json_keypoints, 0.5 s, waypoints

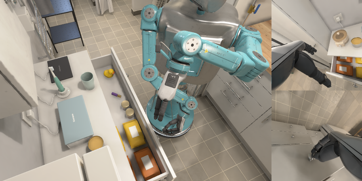R 453 21 73, 59 -73 -34, 36 61 -71, 0, tips 15 41 124, 22 51 125, 4 49 125. L 567 -12 534, 0 0 -100, -100 0 0, 96, tips 15 12 123, 21 -106 124, 4 -106 125. Camera 920 30 1101, -53 -22 -82, -39 92 0
{"right": {"points": [382.4, 109.2, 113.7, 449.1, 15.0, 79.6, 456.2, 27.2, 65.4], "thumb": [14.9, 41.2, 123.7], "index": [21.8, 51.0, 125.3], "middle": [4.4, 49.2, 125.1]}, "left": {"points": [567.4, -12.4, 654.2, 509.2, -12.4, 534.3, 625.2, -12.3, 534.1], "thumb": [15.2, 12.0, 123.1], "index": [21.2, -105.7, 124.2], "middle": [4.1, -106.2, 125.3]}}

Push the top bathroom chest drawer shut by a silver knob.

{"right": {"points": [381.0, 114.3, 84.3, 459.5, 26.4, 59.8, 465.8, 38.4, 45.0], "thumb": [15.5, 44.5, 122.9], "index": [21.3, 48.4, 124.5], "middle": [4.3, 48.8, 124.4]}, "left": {"points": [567.3, -12.4, 654.4, 509.2, -12.5, 534.4, 625.2, -12.4, 534.4]}}
